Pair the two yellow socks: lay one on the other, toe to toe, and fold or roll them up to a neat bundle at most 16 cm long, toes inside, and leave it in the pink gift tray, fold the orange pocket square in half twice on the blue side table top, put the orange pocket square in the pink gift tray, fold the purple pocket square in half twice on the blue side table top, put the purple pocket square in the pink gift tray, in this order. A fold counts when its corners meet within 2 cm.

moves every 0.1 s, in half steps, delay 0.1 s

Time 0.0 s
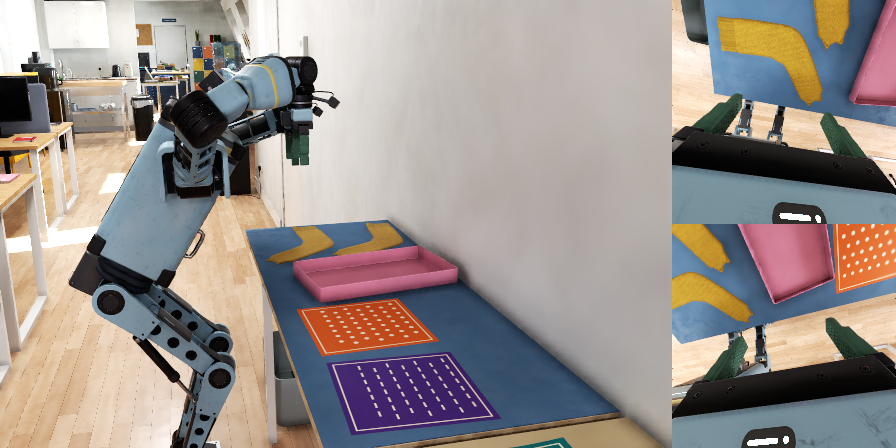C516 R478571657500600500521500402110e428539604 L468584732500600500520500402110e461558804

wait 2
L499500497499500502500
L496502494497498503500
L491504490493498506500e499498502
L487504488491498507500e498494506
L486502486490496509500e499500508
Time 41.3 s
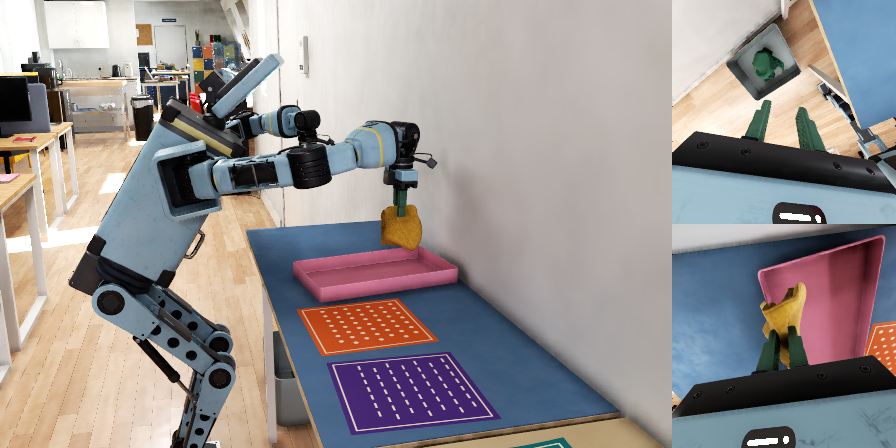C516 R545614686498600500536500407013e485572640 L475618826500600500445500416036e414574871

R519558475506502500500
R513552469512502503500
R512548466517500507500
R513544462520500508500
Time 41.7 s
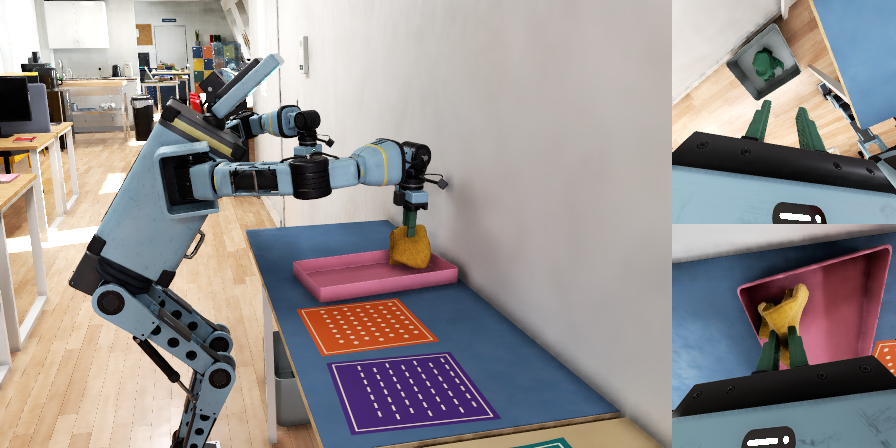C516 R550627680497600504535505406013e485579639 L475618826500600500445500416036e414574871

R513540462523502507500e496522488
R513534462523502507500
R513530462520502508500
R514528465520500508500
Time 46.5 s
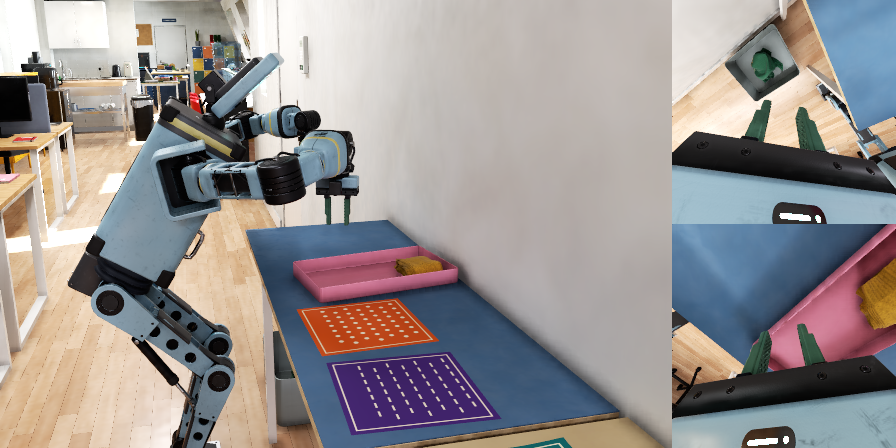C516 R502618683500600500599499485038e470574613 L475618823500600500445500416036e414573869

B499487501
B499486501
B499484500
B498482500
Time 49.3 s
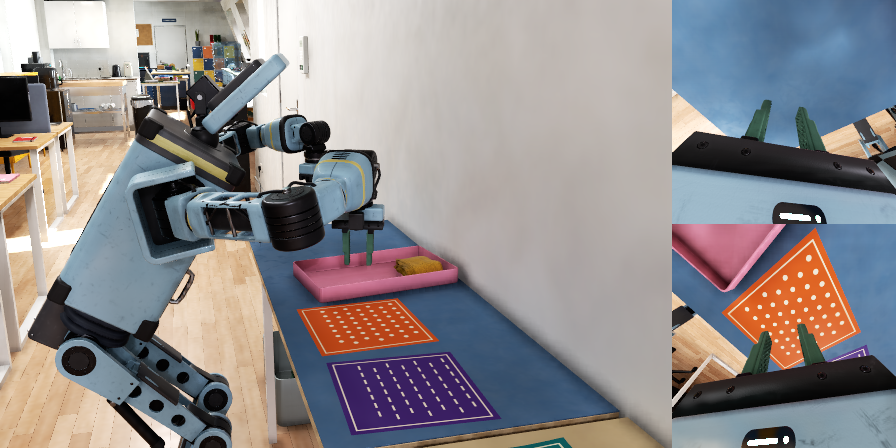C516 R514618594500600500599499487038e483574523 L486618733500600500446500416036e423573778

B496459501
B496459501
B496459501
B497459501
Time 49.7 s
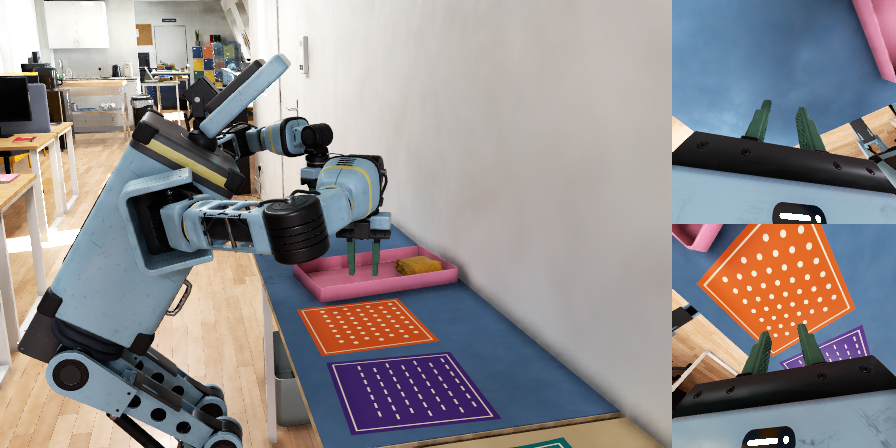C516 R516618578500600500599499487038e485574510 L487618718500600500447500415036e425573765

B497459501
B496459501
B496460501
B497461501
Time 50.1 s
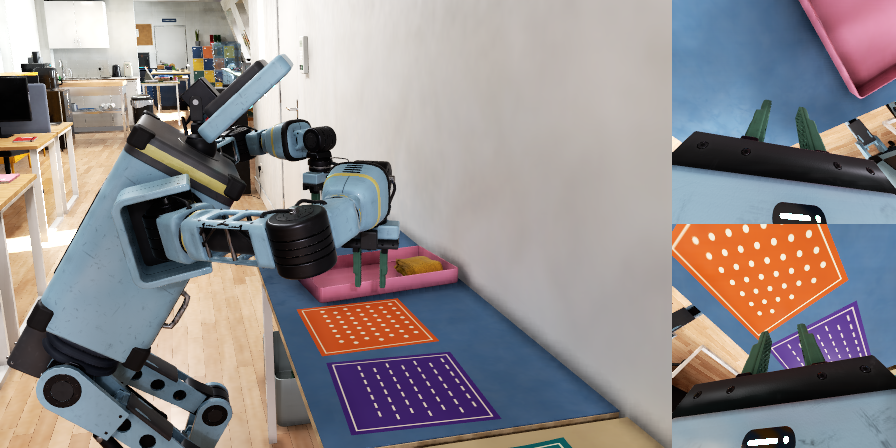C516 R518618559500600500599500487038e489574488 L490618698500600500447500415036e427573743

B497461501
B497462501
B496463501
B496463500
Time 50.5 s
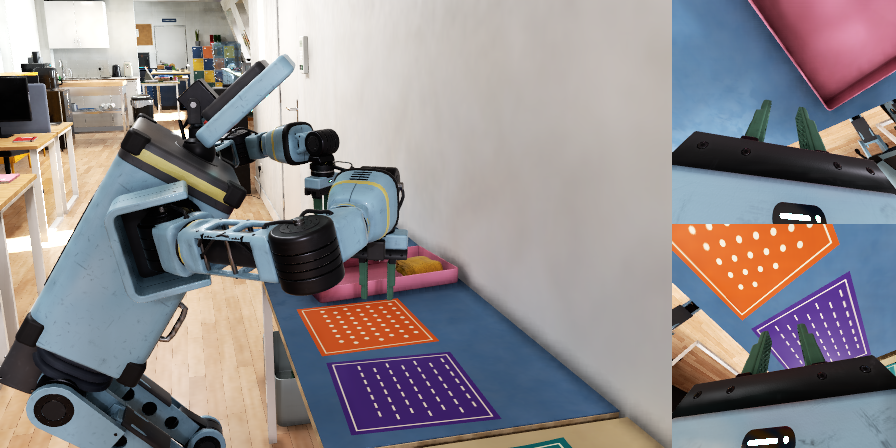C516 R521618545500600500599500487038e491574476 L492618684500600500447500415036e429573730

B497464500
B497465501
B497466501
B497467501
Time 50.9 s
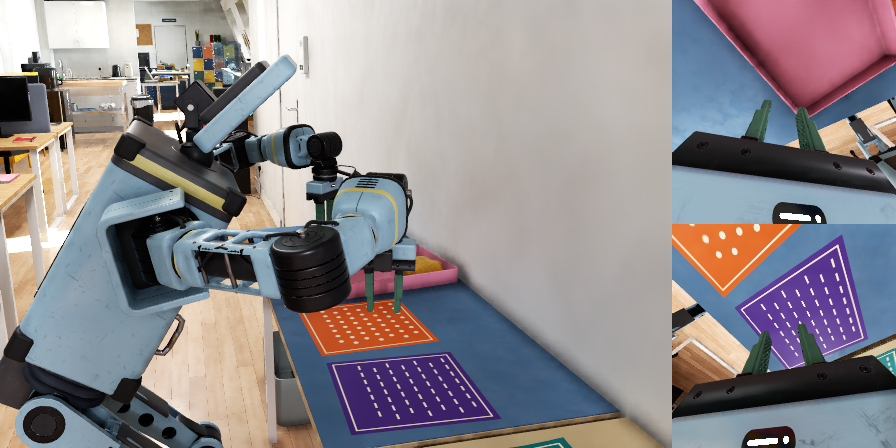C516 R523618530500600500599500488038e493574461 L493618669500600500447500415036e431573715

B497468501
B497470501
B498471500
B498472500
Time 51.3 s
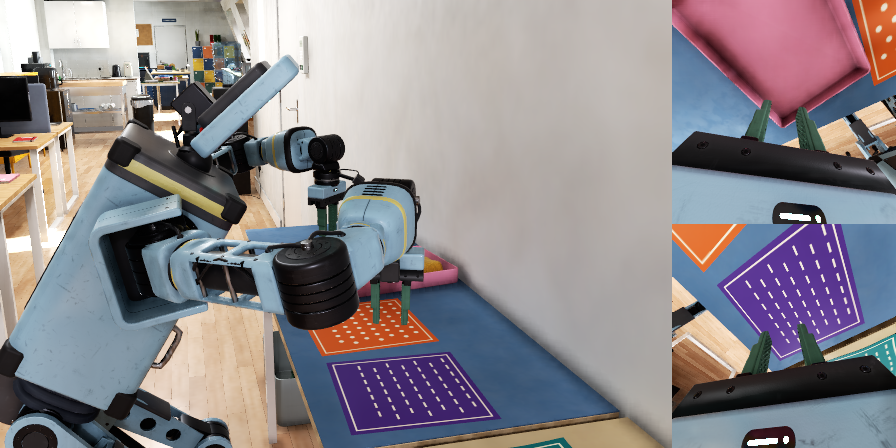C516 R525618515500600500599499488038e496574444 L495618654500600500447500415036e433573698

B498473500
B498475501
B498477501
B498478501
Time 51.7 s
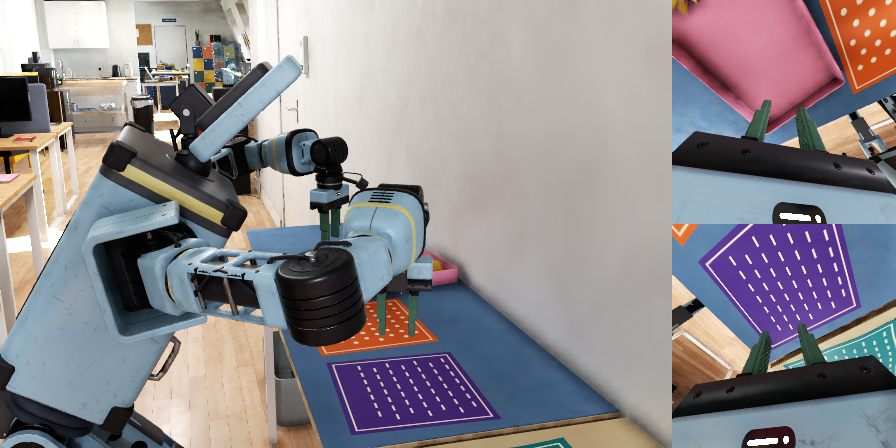C516 R527618505500600500599500488038e497574436 L497618644500600500448500415036e434573690

B498479500
B498481500
B498483500
B498485500
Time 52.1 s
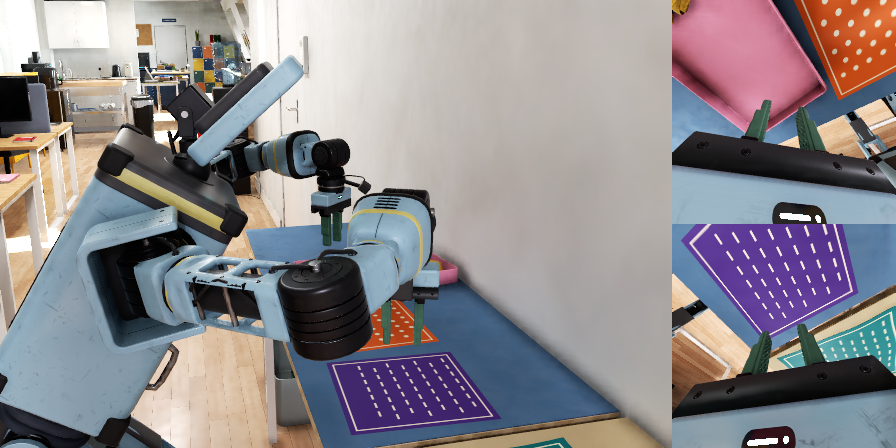C516 R528618496500600500599500488038e498574427 L498618636500600500448500415036e435573681

B499486500
B499487501
B499489501
B499492500
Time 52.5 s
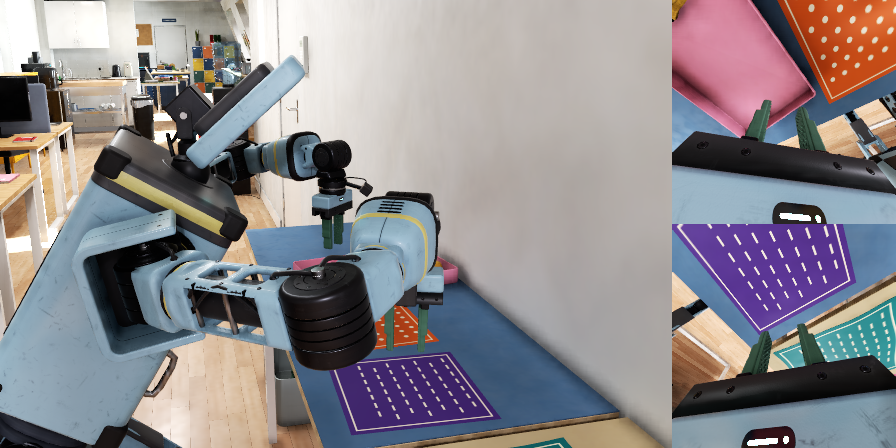C516 R529618491500600500599500488038e499574421 L498618630500600500448500415036e436573675

B500493500
B500495500
B500497500
hold
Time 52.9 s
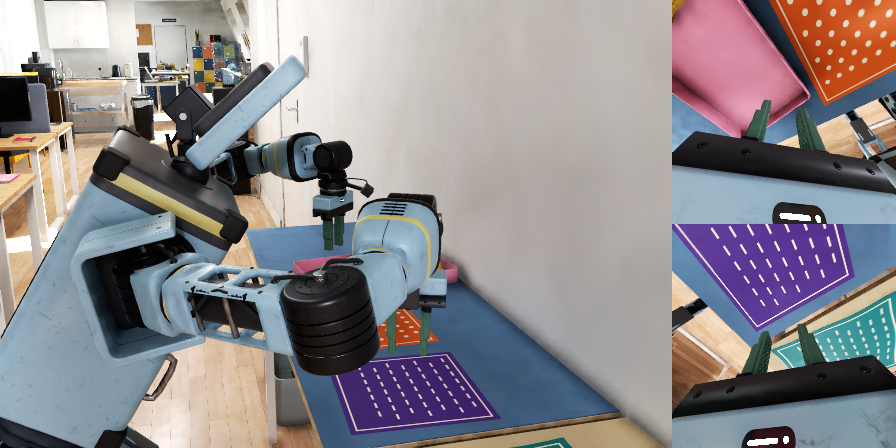C516 R529618488500600500599500488038e500574417 L499618627500600500448500415036e436573671

hold
hold
hold
R499502513500498500532 L503506493500508500534
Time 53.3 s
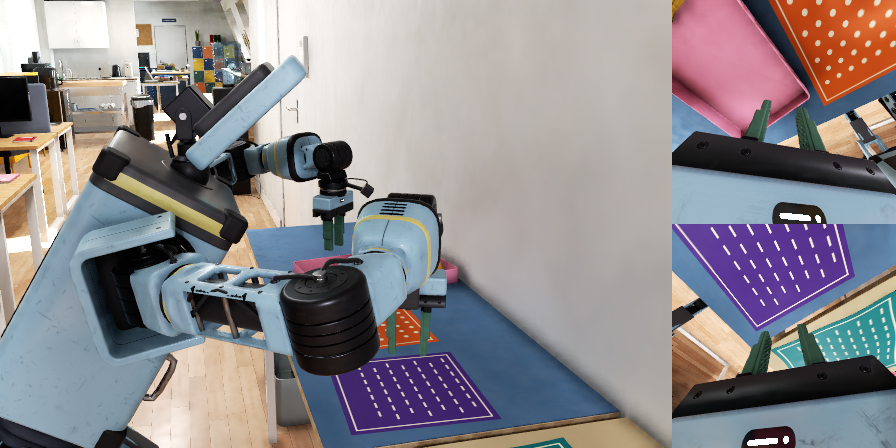C516 R529618488500600500599500488038e500574417 L499618628500600500448500415036e436573671

R497506529500496500500 L508512486500518500500
R495512554500492500500 L514522476500530500500
R493514575500488500500 L521530465500542500500
R491518596500486500500 L525538454500556500500
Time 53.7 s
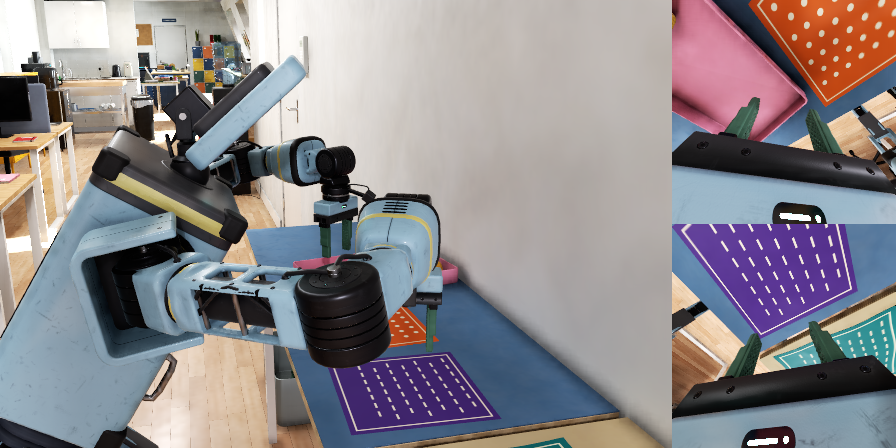C516 R528620497500600500600500493070e504574422 L501621623500600500434500425070e439574670

R490522608500484500500e548496589 L527542450500562500500
R488522614500482500500 L524540451500558500500
R489520612500482500500 L520532461500550500500e536504480
R488522614502482501500 L516524472498536499500
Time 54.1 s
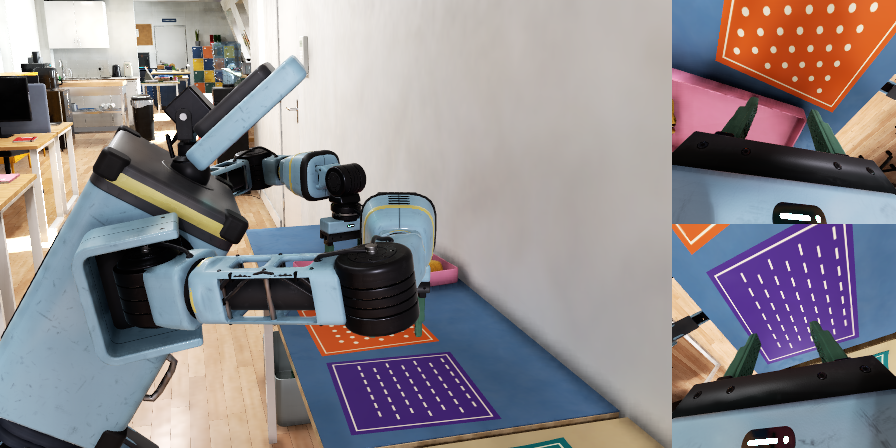C516 R526624520500600499600500505070e514574441 L506630613499600500409500459070e449577666

R488522614503484499500 L510514480499522497500
R488522614503484499500e516506610 L504508491501510498500
R489522612500484500500e508504609 L501502498500504500500
R490520599500484500500e501510598
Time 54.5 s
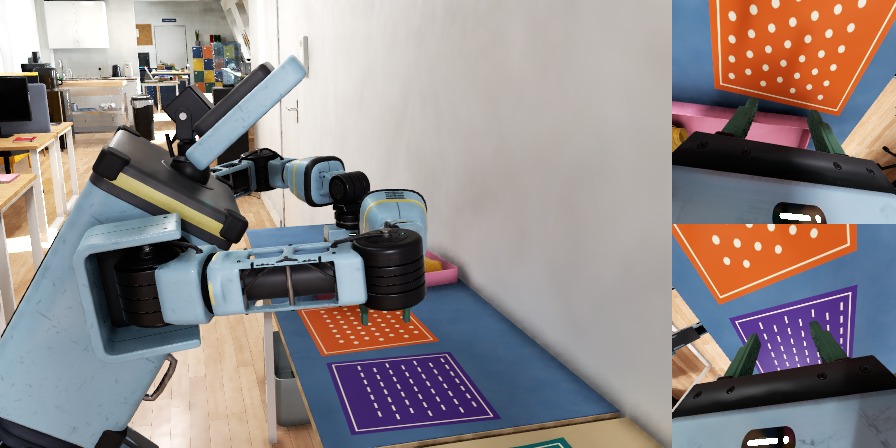C516 R523629545500600500598500517070e519576464 L508633610500600500404500473070e453578663

R489518584502486501500e496510578 L500500500
R495510561503490499500
R498506538501494498500
R499504519
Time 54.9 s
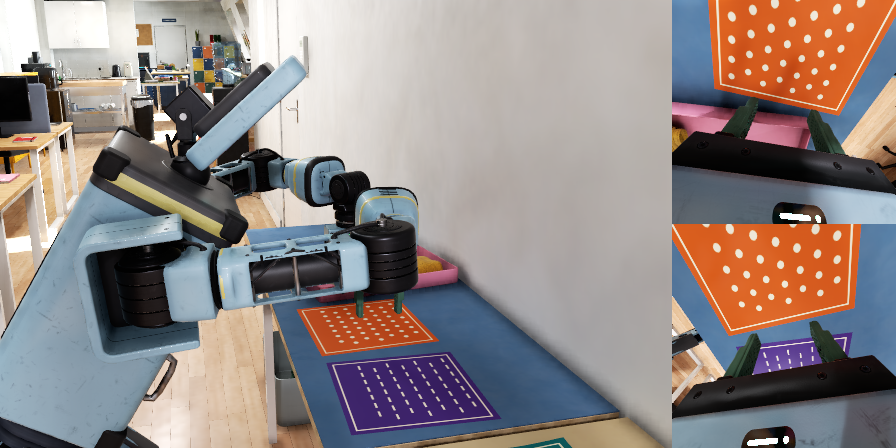C516 R522632562500600500596500527070e519578484 L508633610500600500404500474070e453578663

hold
hold
hold
R500510500 L500510500
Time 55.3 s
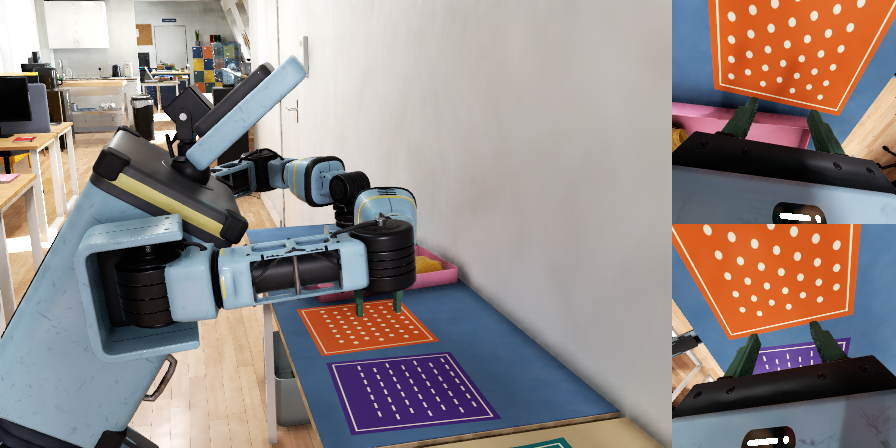C516 R522632562500600500596500527070e519578485 L508633610500600500404500474070e453578663

R500522500 L500522500
R502538501 L498538499
R501550503 L498548499
R501552503502500501500 L498552499
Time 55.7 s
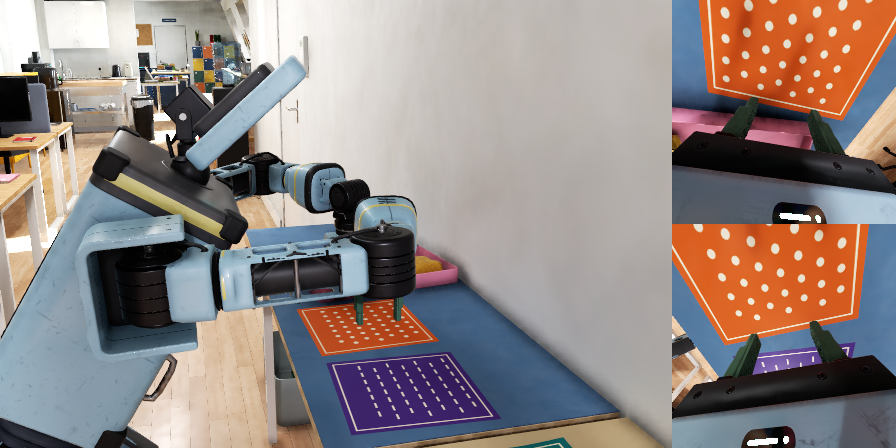C516 R522638562500600500596500527070e519580485 L508639610500600500404500473070e453580664

R499548502 L498548499
R500538500 L499538497
R500526500 L501526498501500498500
R500516500 L500516500
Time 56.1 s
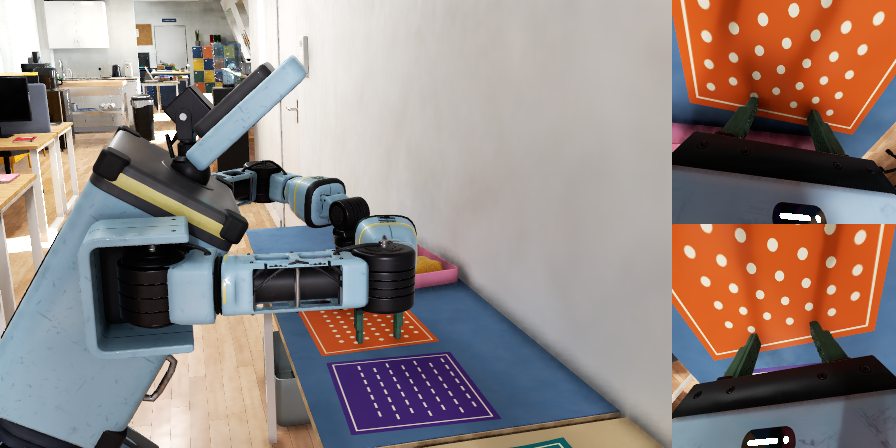C516 R522648563500600501596500527070e519587485 L508649610500600500404500473070e453586663

R500510500 L499508502
hold
hold
R500508500 L500508500
R500510500 L500510500
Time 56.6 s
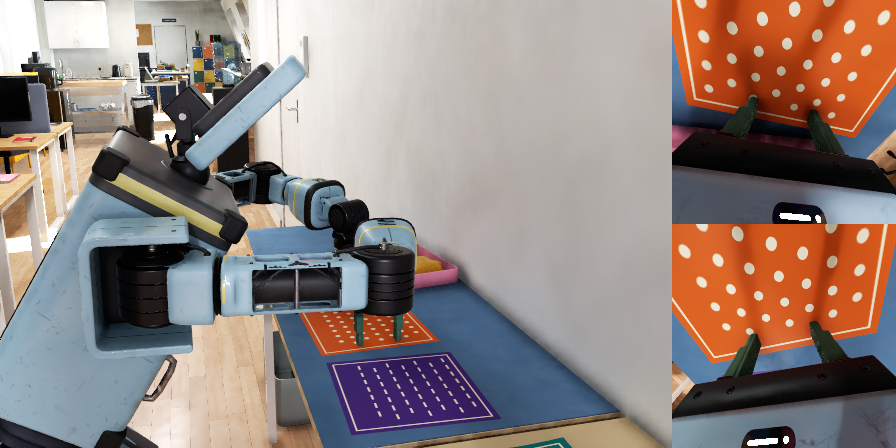C516 R522649563500600501596499527070e519588485 L508649610500600500404500473069e453586663

R500512500 L499512502499500502500
R500514500
hold
L499512502499500502500
hold
R501514498
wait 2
R501514498500500500493 L499514502499500502493
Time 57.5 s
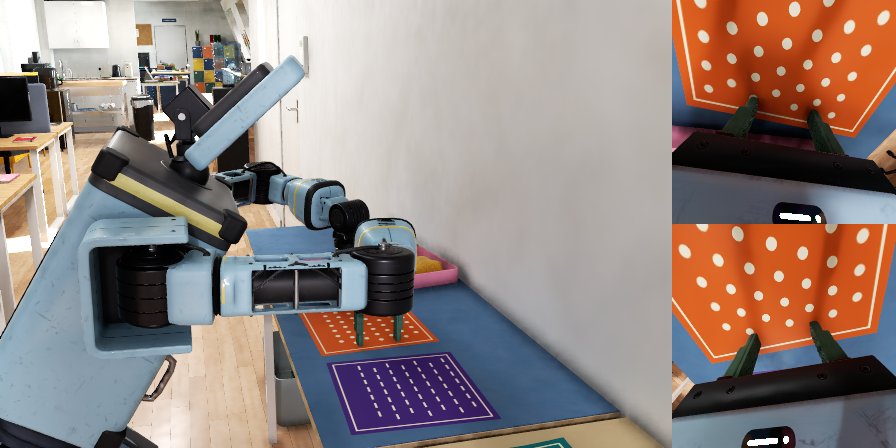C516 R522649563500600501596499527070e519588485 L508649610500600500404500473070e453586663

hold
R501514498497500501493 L499514502499500502493
L499514502499500502493
R501514498500500500493
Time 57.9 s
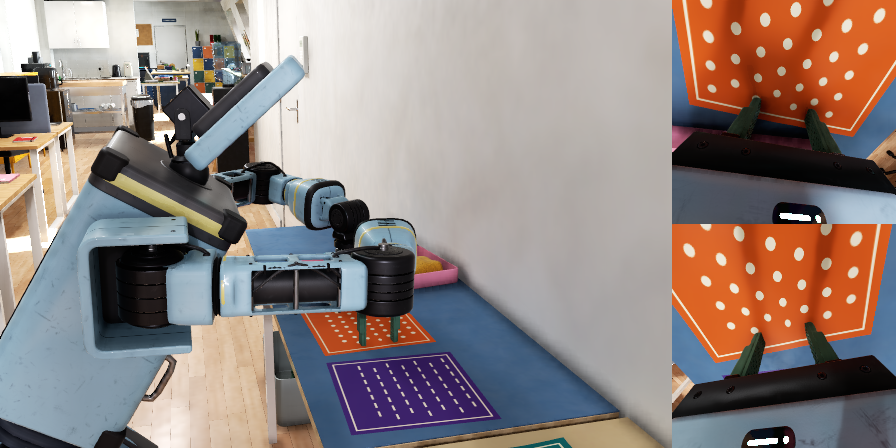C516 R522649563500600501596499527056e519588485 L508649610500600500404500473062e453586663

L498514504499500502493
R501514498497500501493 L499514502
L499514502499500502493
R501514498498500499493
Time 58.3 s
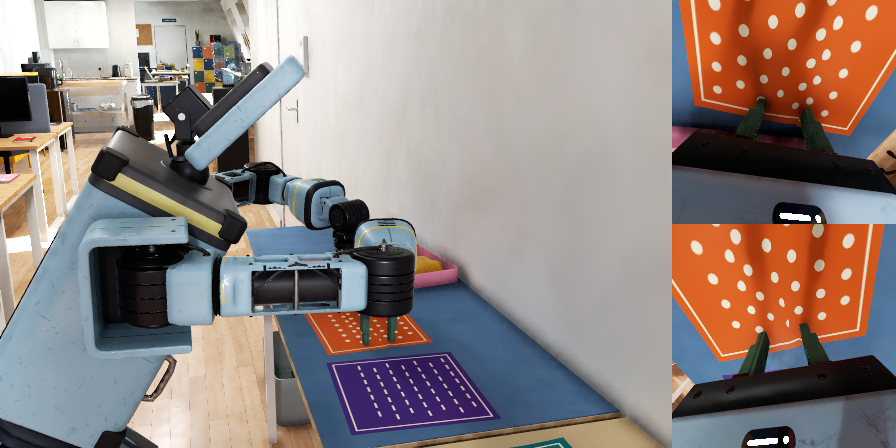C516 R522649563500600501596499527043e519588485 L508649610500600500404500474044e453586663

L498514504499500502493
R501514498499500502493 L499514502
L499514502501500503493
R503514499498500499493
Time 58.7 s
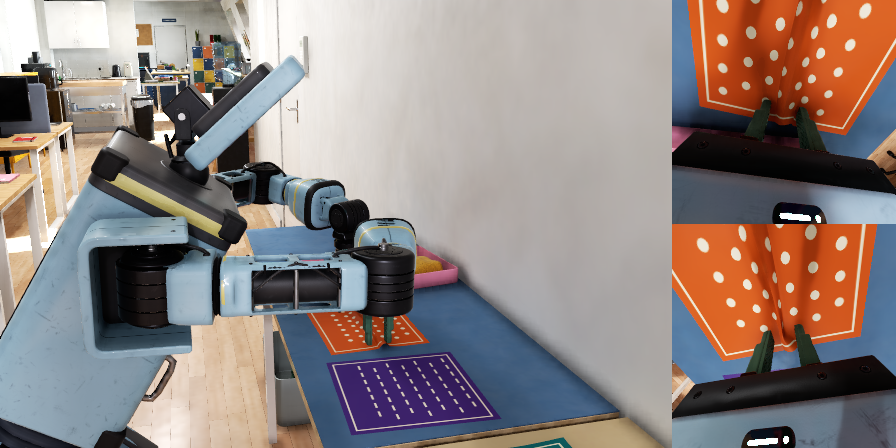C516 R522649563500600501596499527030e519588485 L508649610500600499404500474036e453586663

L497514503499500502493
R501514498499500502493
R500514500 L499514502499500502493
R501514498498500499494
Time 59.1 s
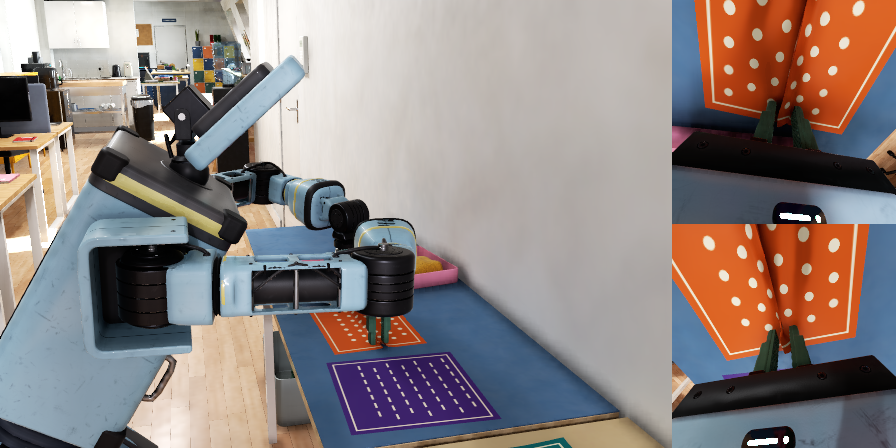C516 R522649563500600501596499527016e519588485 L508649610500600499403500474023e453586663

L498514504499500502494
R501514498499500502496 L499514502
R500514500499500502500 L499514502501500503496
R502514501498500499497
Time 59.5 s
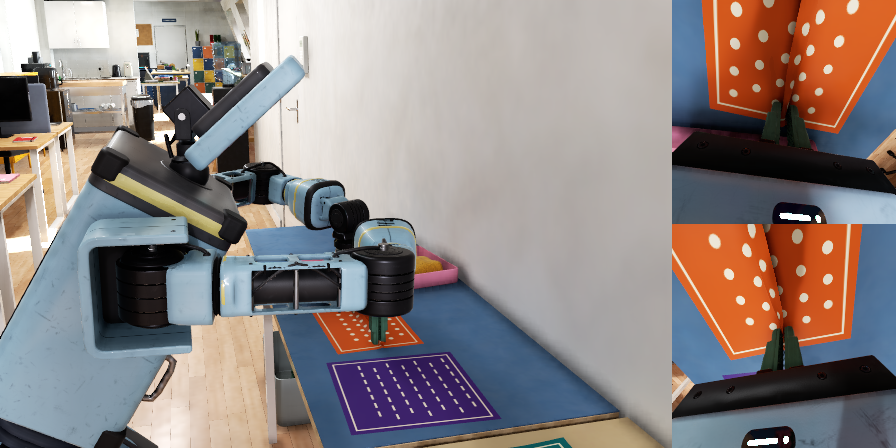C516 R522649563500600502596499527004e519588485 L508649610500600499403500474011e453586663

L499514502499500502497
hold
R500514500499500502500
hold
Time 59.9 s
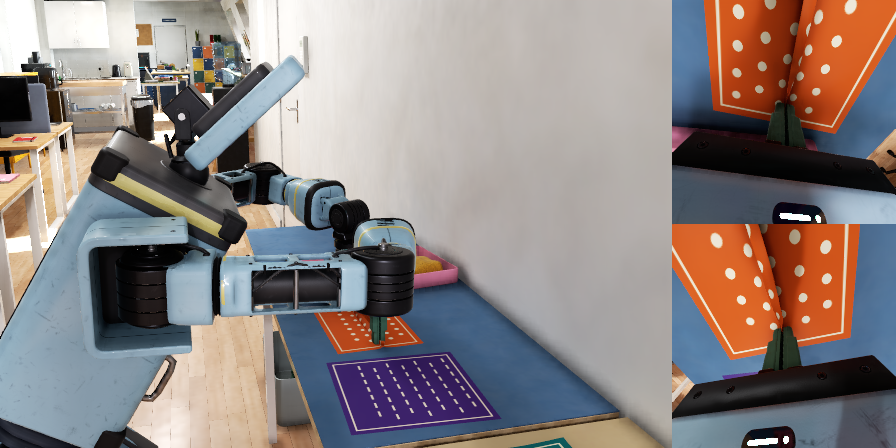C516 R522649563501600501596499527002e519588485 L508649609500600500403500474002e453586663

R500512500499500502504 L499512502
R503504499 L499504502499500502504
R504494500 L501494503
R506474500 L506474502
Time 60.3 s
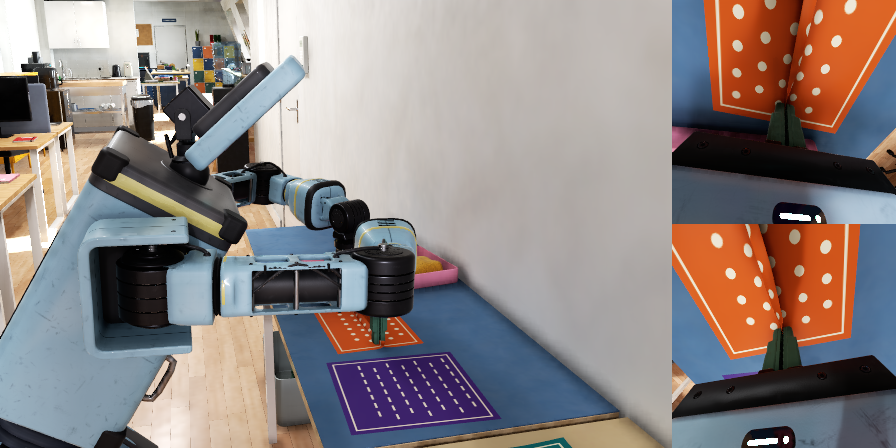C516 R522649563500600501596500527002e519588485 L508649610500600500403499474002e453586663

R508452501498500499500 L510452502
R516440504 L514440503
R524436505e498462510 L524436505503498499500e510464491
R536440508e497464514 L537438509
